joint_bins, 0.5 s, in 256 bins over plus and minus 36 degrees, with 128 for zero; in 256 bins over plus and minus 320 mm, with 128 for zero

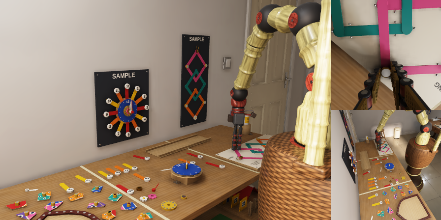R joints 28 35 37 77 0 30 -79, 567 -282 35, 0 0 -100, -77 64 0, 20. Torso joints 267. Base. Camera -316 890 527, 77 -61 -21, -62 -78 1

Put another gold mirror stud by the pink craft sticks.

128 128 128 128 128 128 128 68 128 128 128 128
